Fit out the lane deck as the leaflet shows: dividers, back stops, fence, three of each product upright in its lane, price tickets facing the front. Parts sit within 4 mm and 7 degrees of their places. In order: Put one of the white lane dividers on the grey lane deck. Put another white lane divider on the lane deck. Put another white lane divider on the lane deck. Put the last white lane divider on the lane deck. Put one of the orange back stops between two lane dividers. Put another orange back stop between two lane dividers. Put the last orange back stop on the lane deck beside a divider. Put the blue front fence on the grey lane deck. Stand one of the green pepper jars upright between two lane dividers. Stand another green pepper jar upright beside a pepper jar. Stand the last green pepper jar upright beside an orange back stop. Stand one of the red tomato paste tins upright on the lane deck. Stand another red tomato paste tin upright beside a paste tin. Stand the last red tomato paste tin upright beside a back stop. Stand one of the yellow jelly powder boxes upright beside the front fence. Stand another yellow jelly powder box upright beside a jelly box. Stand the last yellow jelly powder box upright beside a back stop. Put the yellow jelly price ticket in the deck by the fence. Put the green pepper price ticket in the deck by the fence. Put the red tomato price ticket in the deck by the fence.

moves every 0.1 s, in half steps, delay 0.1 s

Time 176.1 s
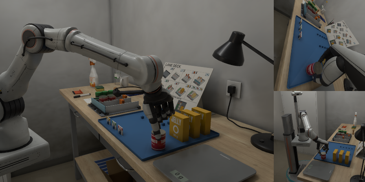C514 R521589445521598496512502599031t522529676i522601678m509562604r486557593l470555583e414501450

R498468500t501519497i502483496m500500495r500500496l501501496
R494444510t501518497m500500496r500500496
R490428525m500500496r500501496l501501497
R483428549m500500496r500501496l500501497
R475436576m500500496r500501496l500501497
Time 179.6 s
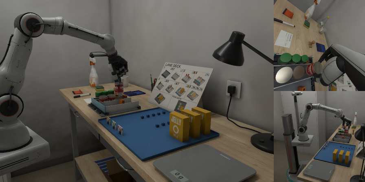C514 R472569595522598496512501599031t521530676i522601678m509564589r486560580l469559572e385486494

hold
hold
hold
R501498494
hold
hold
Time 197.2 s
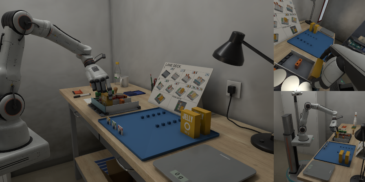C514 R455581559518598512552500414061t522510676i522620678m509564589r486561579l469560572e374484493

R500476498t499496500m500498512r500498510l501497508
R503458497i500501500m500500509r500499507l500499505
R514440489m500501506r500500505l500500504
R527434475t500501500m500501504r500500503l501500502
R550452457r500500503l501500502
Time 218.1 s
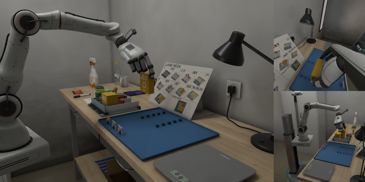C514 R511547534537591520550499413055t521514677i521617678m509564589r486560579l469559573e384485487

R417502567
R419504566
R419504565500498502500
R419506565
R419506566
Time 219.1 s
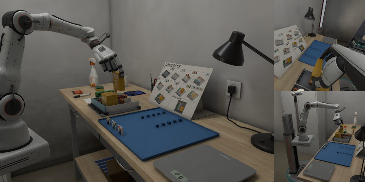C514 R472551567537591520550499413055t521514677i521617678m509564589r486560579l469559573e374484493

R493508504
hold
hold
hold
hold
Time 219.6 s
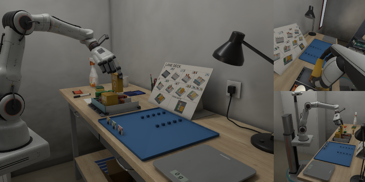C514 R470553569536591521550500414055t521514677i521617678m509564589r486560579l469559573e374484494

hold
R501500496
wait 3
R499500496
R499502494
R499508494
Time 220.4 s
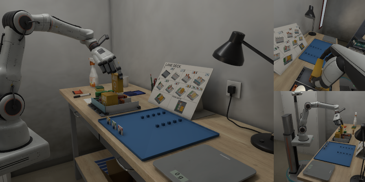C514 R471553568536591521550500414055t521514677i521617678m509564589r486560579l469559573e374484494

R499514496
R497524497
R495530495
R495538495
R497544497
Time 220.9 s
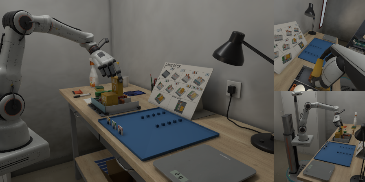C514 R470559568536591521550500414055t521514677i521617678m509564589r486560579l469559573e374484494

R499552496
R499554496
R501550498
R501544498
R500532498
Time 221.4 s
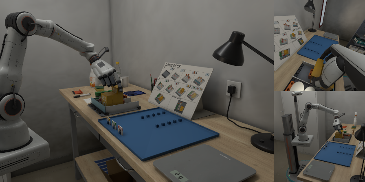C514 R470573568536591521550500414055t521514677i521617678m509564589r486560579l469559573e376485497

R500520498
R500514498
R499512496
R499506496
R500502498
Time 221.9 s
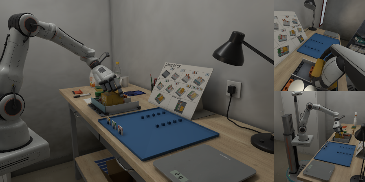C514 R470580568536591521550500414055t521514677i521617678m509564589r486560579l469559573e377486499

R500504498
R500506498
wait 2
Rt500506500i500494500
R500500498t499500500i500500501
R500498498t500499500i500501500
Rt500498500i500501500
Rt500498500i500501500
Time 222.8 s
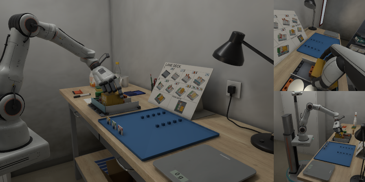C514 R470581568536591521550500414058t521513677i521619678m509564589r486560579l469559573e377486499

Rt500498500i500502500
R500496498t500493500i500508500m500499506r500500504l501498503
R500490498m500497510r500498505l501497505
R500474498m500498512r500498510l501497508
R498460492500500502500i500501500m500500509
R496454468499500504500m500501506r500500505l500500504
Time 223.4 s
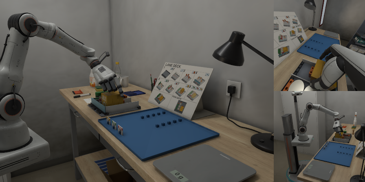C514 R470578568536591521551500414068t521505677i521628678m509561600r486558587l469556579e377486498

R494460448497500505500m500500504r500500503l501500502
R495476460r500500503l501500503
hold
Rr500499502
hold
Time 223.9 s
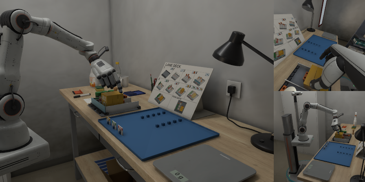C514 R469571560534592520551500414069t521505677i521628678m509561605r486558593l470556584e374483491

hold
hold
R499488486500500502500t500506500i500495500
R497476472499500504500t500512500i500490500
R494476450497500505500t500512500i500489500
R492482430497500507500t500511500i500489500
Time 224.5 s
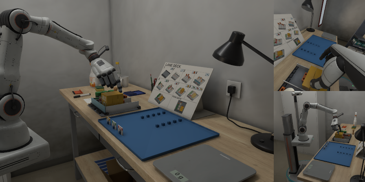C514 R469569558532593519551500414061t521510677i521623678m509561605r486557594l470556584e373483489

R490488416496500507500t500510500i500488500
R490492408494500510500t500510500i500488500
R489498404494500510500t500509500i500495500
R490504406494500510500t500499500i500498500
R488518408492502510500t500503499i501493499m500500499r500500499l500500499
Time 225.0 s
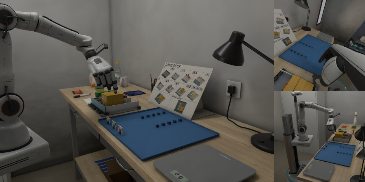C514 R466567535525595516551501414036t522526677i521606678m509561605r486557594l470556584e364480475

R490534414494502508500t500502500i500498500m500500501r500500501l500500501
R494554430495500505500t500504500i500496500m500501500r500500499l501500500
R495568444495500505500t500500501i500502500m500501501r500500501l501500501
R495572462495502503500t499500500i500501500
R497566478497502503500
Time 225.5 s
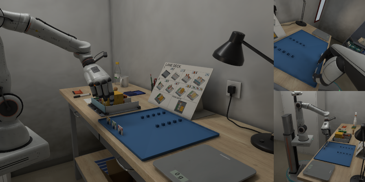C514 R464578514518598512551502414032t522529677i522602678m509562605r486557593l470556584e358480468

R498552490t500501500
R499538496
R500520498
R500504500
hold
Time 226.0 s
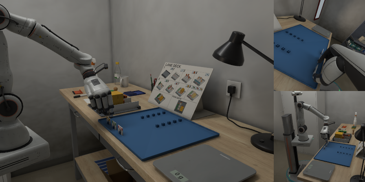C514 R463591511517598511551501414032t521529677i522604678m509562605r486557594l470556585e362480472

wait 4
R500500500
hold
hold
hold
R500506498
R500512498
R500514498
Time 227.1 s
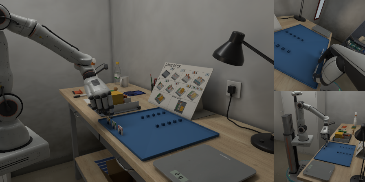C514 R463592511517598511551501414032t521530677i522604678m509562605r486557594l470556585e363480472

R500514498
R500512498
R500510498
R500510498
R500510500
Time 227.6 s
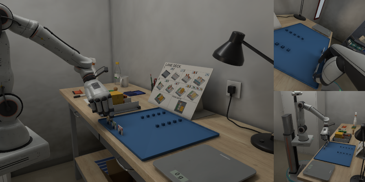C514 R463596511517598511551501414032t521530677i522604678m509562605r486557594l470556585e364480473

R500506500
hold
hold
R498500499t500503500i500497500
Rt500505500i500495500
R500500500t500505500
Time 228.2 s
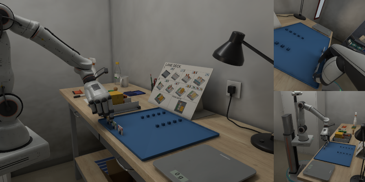C514 R463597511517598511551501414030t521531677i522603678m509562605r486557594l470556585e365480474

Rt500505500i499495500
R501500498t500504500i499495500
Rt500501499i500498499
R501498496t500505498i501494498m500500498r500500498l500500498
Rt501510498i502490498m500499495r500500496l500500496
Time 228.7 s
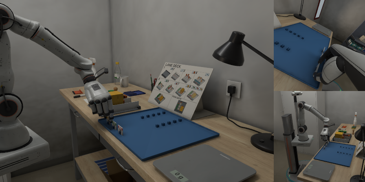C514 R464597510517598511551501414025t521534677i521599678m509562605r486557594l470556585e365480474

R501498496t501512498i501490498r500500496l501500496
R501496498t501511498m500500495r500500496l501501496
R500482498i501490498m500500495r500500496l501501496
R499466502r500500496
R491456521m500500496r500501496l500501497
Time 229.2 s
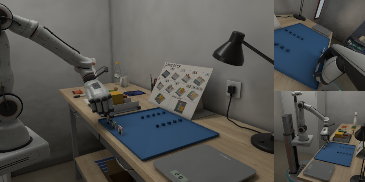C514 R464595510517598511551501414023t522536676i522598678m509562597r486557587l470557579e364480473

R479454542503500503500m500500496r500501496l500501497
R470466563507500504500
R463482577510500506500m500500496r500501496l500501497
R459492586510498506500
R459498588510498506500m500501497r499501497l500501498
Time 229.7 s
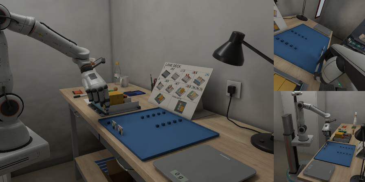C514 R456586526514598516550507414023t522536676i522598678m509562592r486558582l469558574e362480472

R460502583512500507500
R460506582512500507500m500502499r499502499l500501499
R466510572510498506500
R471516560510498506500
R482524535r500502499
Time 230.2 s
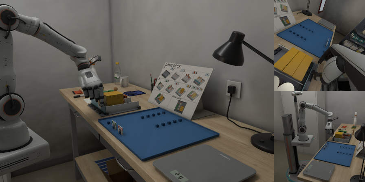C514 R446587548510597523550515415024t522536676i522598678m509564589r486560580l469560572e366480479

R493528512
R498520500
hold
hold
hold
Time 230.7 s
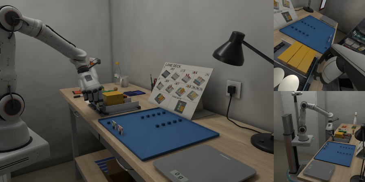C514 R444592551508596525550518415024t522536676i522598678m509564589r486561579l469560572e368481482

R500500500
R500502502
R500504502500502500500
R500506502
R500506500
R500506498
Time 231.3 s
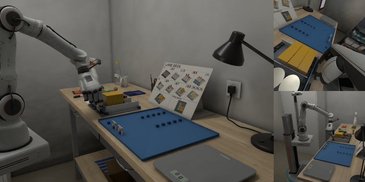C514 R444593552508596525549518415024t522536676i522598678m509564589r486561579l469560572e368481483

R501508496
R503506495
R503504493
R501502494500500498500
R500502498497500497500
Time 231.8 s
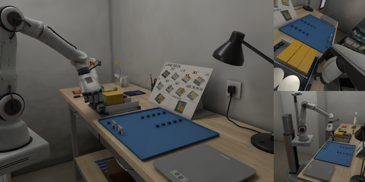C514 R444595551508596525549518415024t522536676i522598678m509564589r486561579l469560572e369481483

R497502503490500494500
R495504505484500492500
R494506508481500488500
R496506509483500490500
R497506505490500494500
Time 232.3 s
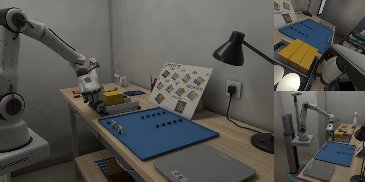C514 R444596552515598515550506414024t522535676i522598678m509564589r486561579l469560572e370482489

R498504500
hold
hold
hold
Rt500505499i500495499
Rt500499500i500499500
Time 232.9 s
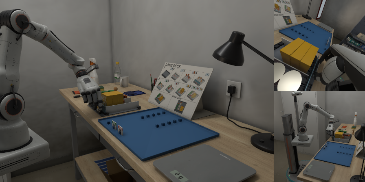C514 R443597553518598511550501414024t522535676i522598678m509564589r486561579l469560572e371483492

R500498498i500501500
Rt500499500i500502500
Rt500498500i500502500
R502498500t500497500i500503500
R502496500
R500490498t500498500i500502500m500499506r500498505l501497503
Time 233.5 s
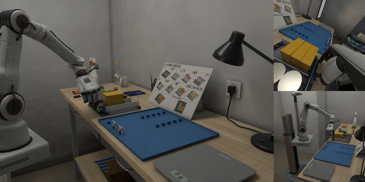C514 R444597553517598511550501414030t521532676i522601678m509564589r486561579l469560572e371483492

R500476498t500498500m500499508l500498504
R503462493i500501500m500500508r500497510l501497508
R512454474m500500508r500499506l500499505
R525454449m500499507r500500505
R536466426m500499506r500500503l501500502
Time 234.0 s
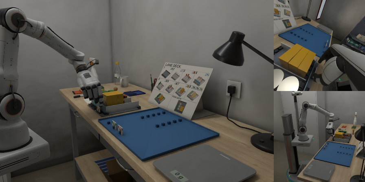C514 R445588549517598511550501414032t521530676i522603678m509563601r486558589l469556580e369482487

R544480409r500500503l501500502
R547492405498500500500r500500503l501500502
R547496405r500499502l500500503
R546498407r500499502
R547500405
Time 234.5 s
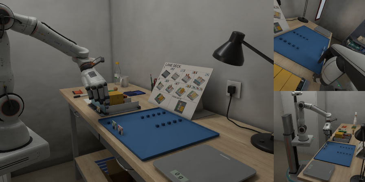C514 R458584525516598512551502414032t521530676i522603678m509562605r486558593l469556583e364480474

R547506405l501499501
R546510407
R538516419
R533522432
R522528454
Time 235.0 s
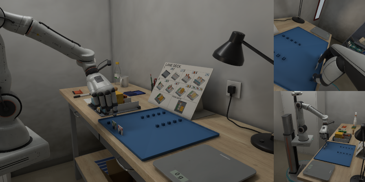C514 R470587501516598512551502414032t521530676i522604678m509562605r486557594l470555585e360480470

R512528474498500499500
R505518488
hold
hold
R498500500
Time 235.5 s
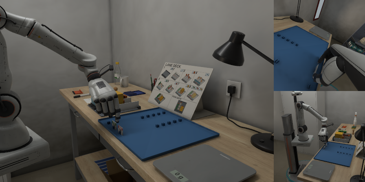C514 R472591495516598511551501414032t521530676i522604678m509562605r486557594l470555585e361480471

R500502498
R501506496
R501512494
R499514496
R500514498
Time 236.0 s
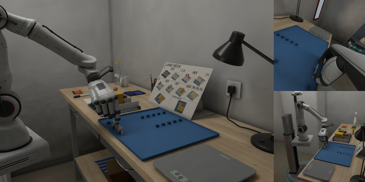C514 R472594495517598511551501414032t521530676i522604678m509562605r486557594l470555585e362480471

R500512498
R500512498
R498510500
R498510500
hold
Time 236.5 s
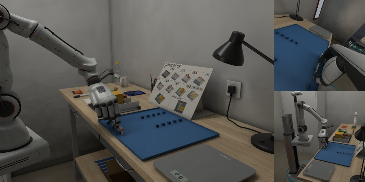C514 R472597495517598510551501414032t521530676i522603678m509562605r486557594l470555585e364480472

hold
hold
R500500500t500504500i500495500
R500502500
Rt500504500i500495500
R500500498t500503500i500495500
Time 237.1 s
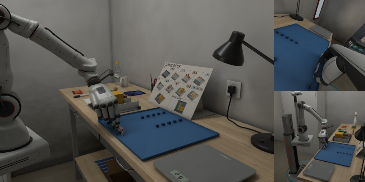C514 R472598495517598511551501414027t521533676i522600678m509562605r486557594l470555585e364480472

Rt500503500i500495500
R501498498t500501500i500498499
R501498498t500506499i500494498m500500498r500500497l500501498
R501498496t501510498i501491498m500500495r500500496l501500496
Rt501511498i501491498r500500496l501501496
R500496498t501511498i501490498m500500495r500500496l501501496
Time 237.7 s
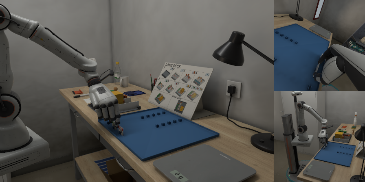C514 R473598494517598511551501414024t521534676i522597678m509562601r486557591l470556582e364480472

R500480500m500500496r500500496l501501496
R499460504m500500496r500500496
R486450526m500500496r500501496l500501497
R472450554502500501500m500500496r500501496l500501497
R458460576m500500496r499501496l500501497
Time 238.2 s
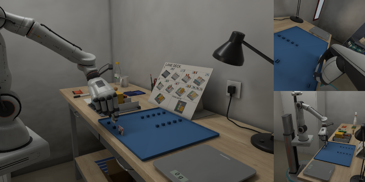C514 R471589498517598511551501414024t521534676i521597678m509562595r486557585l470557576e361480470

R451476590505500503500m500500496r499501496l500501497
R450486594505500505500
R451490596506500507500m500501497r500502498l500501498
R449494596508498506500
R447498597507498504500
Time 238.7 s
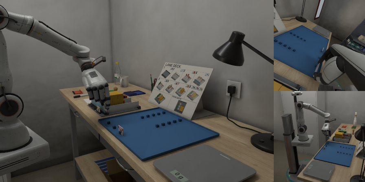C514 R457583523515598514550505414024t521534676i521597678m509563589r486559580l469559573e361480471

R447498597507498504500t500511498m500501500r499502499
R447500597508498506500
R450502594508500506500
R450502594507500504500
R449504596507498504500
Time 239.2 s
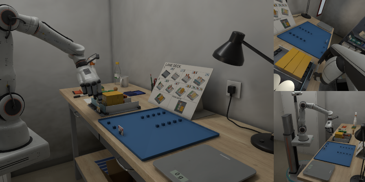C514 R443583549512597519550510414025t521535676i521597678m509564589r485561579l469559572e366480479

R449506596507498504500
R448508594507498504500
R450512592507498504500
R456518582507500504500
R465524568505500505500
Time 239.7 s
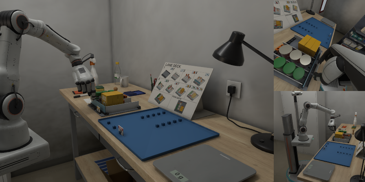C514 R429585576510597523550515415025t521535676i521597678m509564589r485561579l469559572e369483494

R477532540
R490534517
R499522502
R500506498
hold
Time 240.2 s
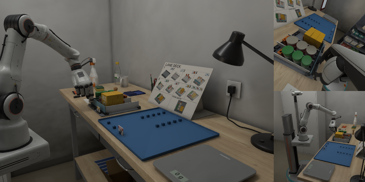C514 R425592584508597524550517415025t521535676i521597678m509564589r485561579l469559572e370486503

hold
hold
hold
R502500500502500500500
R504500501
R504502501502500500500
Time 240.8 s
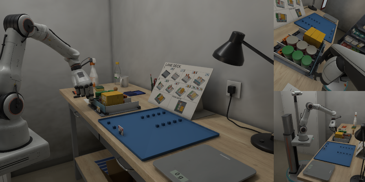C514 R425593584508596525550518415025t521535676i521597678m509564589r485561579l469559572e370486502

R502506500
R501508498
R501508498
R501506496
R502504491
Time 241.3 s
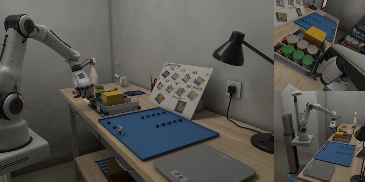C514 R425595584508596526550519415025t521535676i521597678m509564589r485561579l469559572e371487503

hold
R501500496498500499500
R500502500493500496500
R497504503487500491500
R495506505483500490500
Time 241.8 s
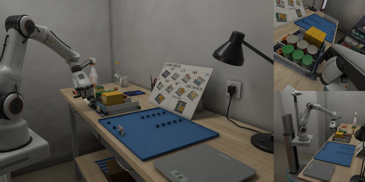C514 R426595584510597523551514415025t521534676i521596678m509564589r485561579l469559572e371487504

R494506508483500490500
R495506505486500491500
R498504500
R500502498
hold
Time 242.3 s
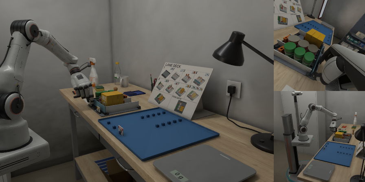C514 R425597585517598511551501414025t521534676i521597678m509564589r485561579l469559572e370491513

hold
hold
R501498498t501506499i501495499
Rt500499500i500499500
Ri500501500
